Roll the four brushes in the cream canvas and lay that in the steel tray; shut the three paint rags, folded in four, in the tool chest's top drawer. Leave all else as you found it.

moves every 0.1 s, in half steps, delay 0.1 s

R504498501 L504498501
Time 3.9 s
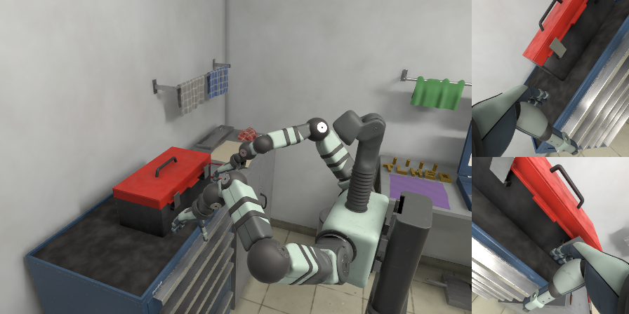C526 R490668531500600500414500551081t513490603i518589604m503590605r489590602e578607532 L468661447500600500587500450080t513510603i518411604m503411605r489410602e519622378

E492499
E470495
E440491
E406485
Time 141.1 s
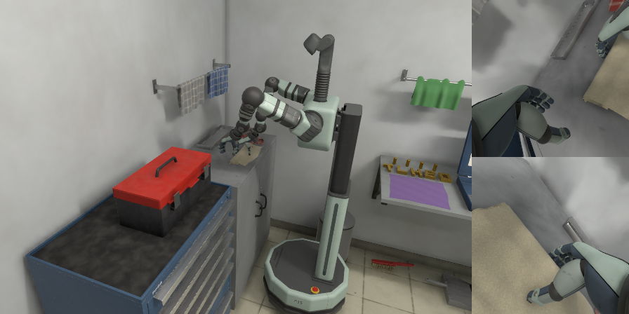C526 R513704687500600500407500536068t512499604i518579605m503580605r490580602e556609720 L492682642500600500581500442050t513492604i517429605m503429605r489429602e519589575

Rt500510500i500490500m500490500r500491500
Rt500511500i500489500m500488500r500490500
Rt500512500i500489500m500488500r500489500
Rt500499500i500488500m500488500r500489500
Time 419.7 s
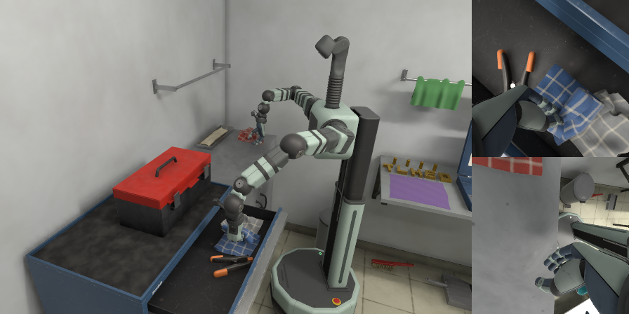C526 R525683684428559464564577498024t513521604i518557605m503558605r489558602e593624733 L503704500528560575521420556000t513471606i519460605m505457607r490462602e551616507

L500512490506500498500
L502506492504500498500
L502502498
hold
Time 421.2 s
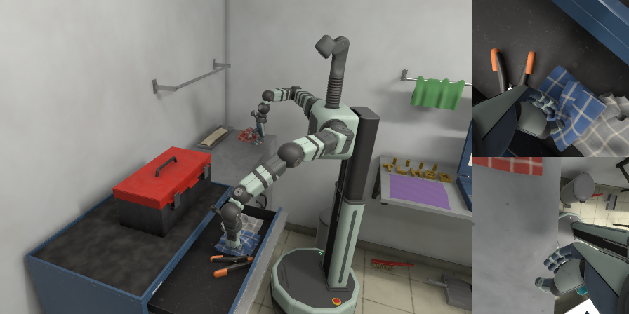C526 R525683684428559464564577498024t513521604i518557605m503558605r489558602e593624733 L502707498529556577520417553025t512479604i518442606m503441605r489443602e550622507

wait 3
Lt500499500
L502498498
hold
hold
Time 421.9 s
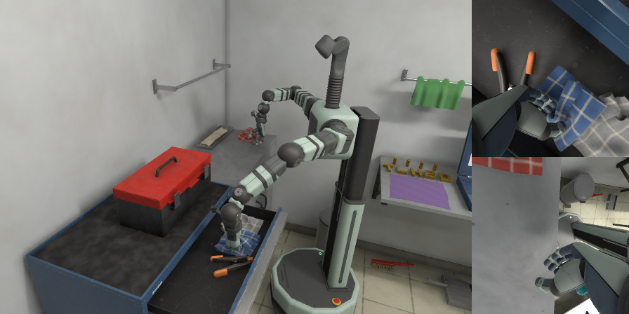C526 R525683684428559464564577498024t513521604i518557605m503558605r489558602e593624733 L502707498529556577520417553028t513481604i518440605m503440605r490440602e550622507

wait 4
L502498496
L500496492
L498496488
L496498484498500502500
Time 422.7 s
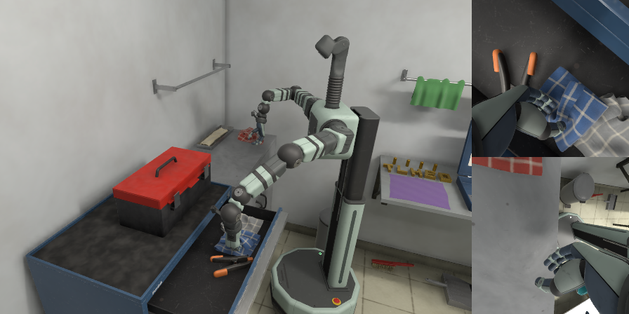C526 R525683684428559464564577498024t513521604i518557605m503558605r489558602e593624733 L502706496529556577520417553027t513481604i518440605m503440605r490440602e550623507

L496498484496500502500
L498496484
L498496484496500500500
L496496484496500502500
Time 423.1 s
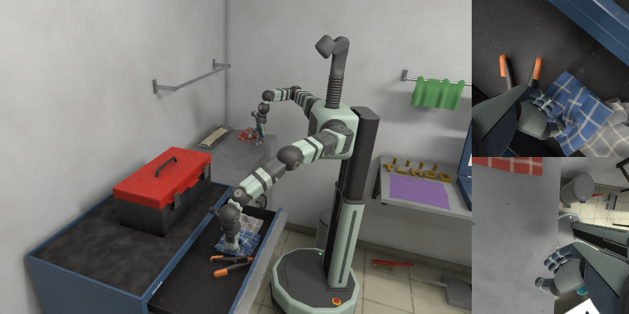C526 R525683684428559464564577498024t513521604i518557605m503558605r489558602e593624733 L500706493529558576520418554027t513481604i518440605m503440605r490440602e549626508

L496494484496500502500
L498494482494498502500
L496492484492500504500
L496492484492500504500
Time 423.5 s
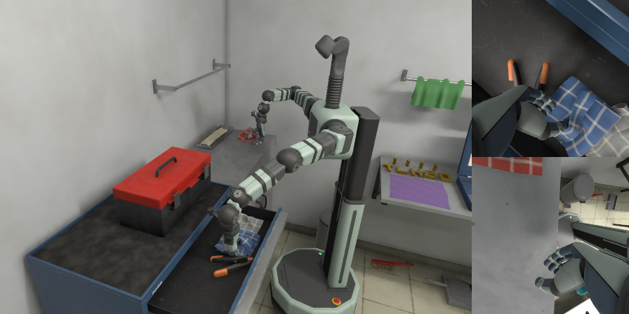C526 R525683684428559464564577498024t513521604i518557605m503558605r489558602e593624733 L499705489528561574521421558027t513481604i518440605m503440605r490440602e549627508

L496492484494500502500
L498492484494500502500
L498494488494500502500
L498496490496500502500
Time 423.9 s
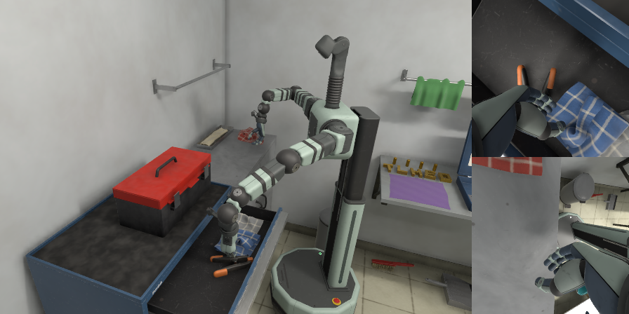C526 R525683684428559464564577498024t513521604i518557605m503558605r489558602e593624733 L498704485527565571522424561027t513481604i518440605m503440605r490440602e549628508

L502498496498500502500
hold
hold
hold
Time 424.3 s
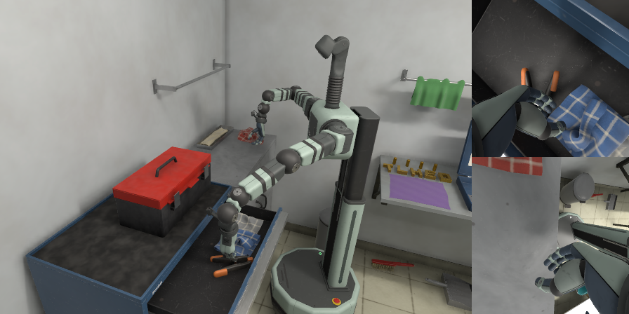C526 R525683684428559464564577498024t513521604i518557605m503558605r489558602e593624733 L497704484526567570523426562027t513481604i518440605m503440605r490440602e549628508

hold
hold
L504498502
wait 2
L504494506494500502500t500502500i500498500m500498500r500498500
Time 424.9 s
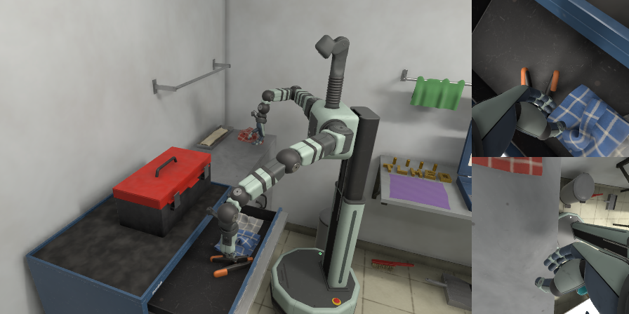C526 R525683684428559464564577498024t513521604i518557605m503558605r489558602e593624733 L497704484526567570523425562027t513481604i518440605m503440605r490440602e549628508

L506490510486500506500t500506500i500495500m500495500r500494500
L510484514476500510500t500509500i500492500m500491500r500491500
L512482516470500510500t500508500i500492500m500492500r500492500
L512480518468500510500
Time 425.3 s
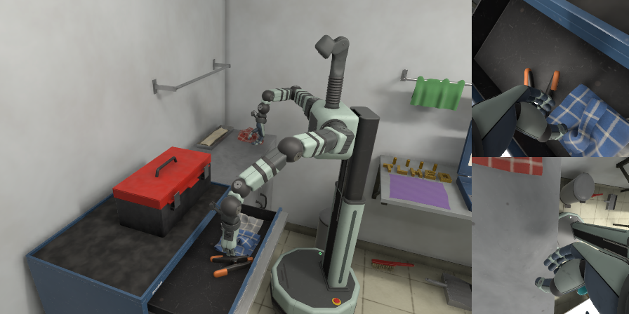C526 R525683684428559464564577498024t513521604i518557605m503558605r489558602e593624733 L498702486522576561527435571040t513487604i518434605m503434605r490433602e550616508

L510482518468500512500
L510482518468500512500e514450506
L510482516468502512500t500501500
L510484516468502512500
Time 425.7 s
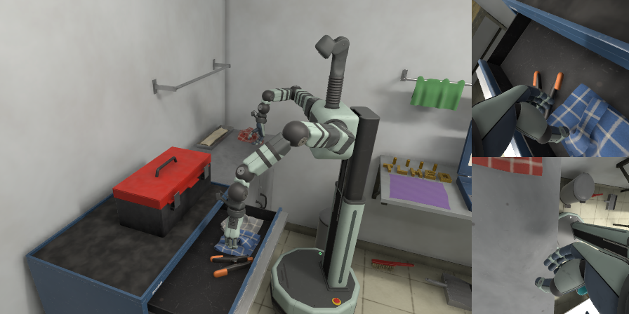C526 R525683684428559464564577498024t513521604i518557605m503558605r489558602e593624733 L499699489515590541531457584047t512490604i518431605m503431605r490430602e553602509

L510484518468500512500
L510490520468500512500
L512498520468500512500
L512506522468500512500
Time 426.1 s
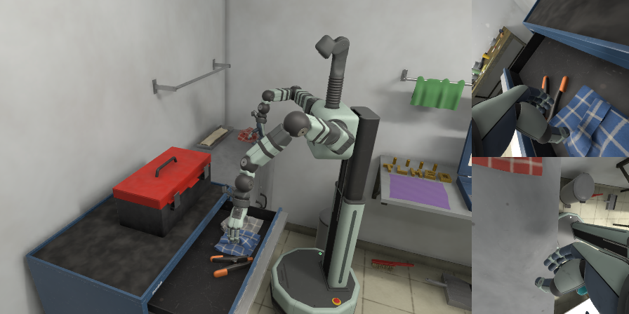C526 R525683684428559464564577498024t513521604i518557605m503558605r489558602e593624733 L501697492505599515535484592048t512491604i518431605m503430605r490430602e553594514

L514512524468500512500
L514516524470500510500
L514516524470500512500
L514516524468500512500
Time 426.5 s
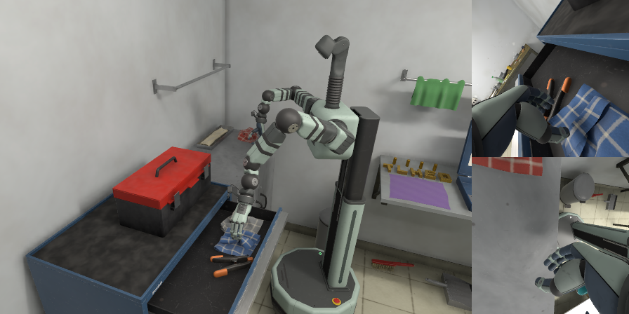C526 R525683684428559464564577498024t513521604i518557605m503558605r489558602e593624733 L504700497497600492535509593048t512491604i518431605m503430605r490430602e546596524

L514516524468500512500
L512516518474500510500
L508516514482500508500
L506516506
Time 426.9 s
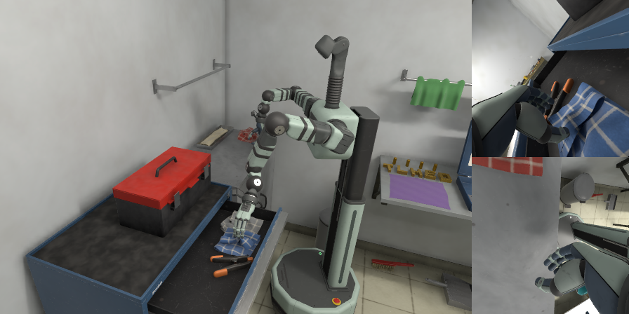C526 R525683684428559464564577498024t513521604i518557605m503558605r489558602e593624733 L505703500490596474534528590048t512491604i518431605m503430605r490430602e540602534

L504518500
L502518496498500500500
L502518496
L502518498
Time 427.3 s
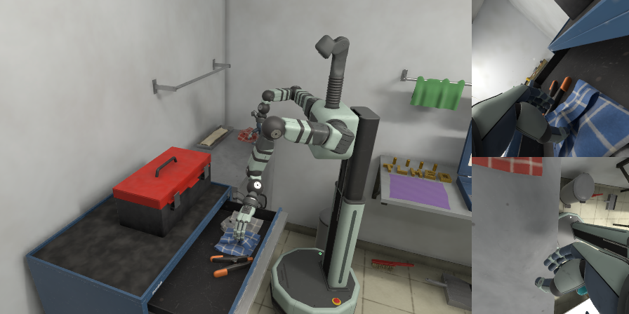C526 R525683684428559464564577498024t513521604i518557605m503558605r489558602e593624733 L506708501489595471534531589048t512491604i518431605m503430605r490430602e537609538

L502516500
L502514500
L502508498
L502504498
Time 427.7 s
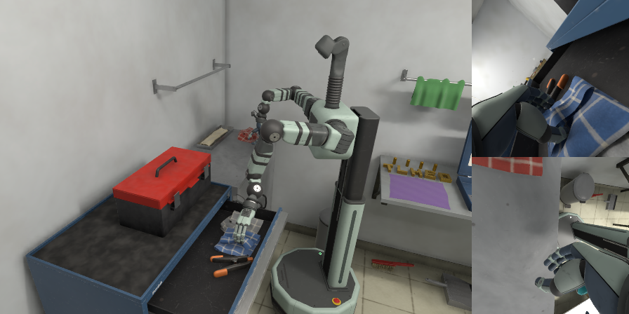C526 R525683684428559464564577498024t513521604i518557605m503558605r489558602e593624733 L505710501489595471534531589048t512491604i518431605m503430605r490430602e536611538

hold
hold
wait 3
L500500496
hold
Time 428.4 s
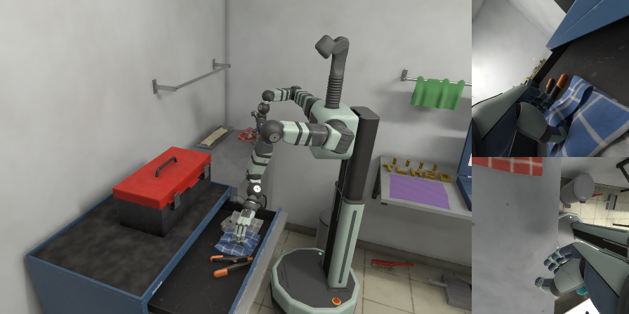C526 R525683684428559464564577498024t513521604i518557605m503558605r489558602e593624733 L505711501489595471534531589048t512491604i518431605m503430605r490430602e536612538

hold
hold
L502498494
L500498492
L496498488
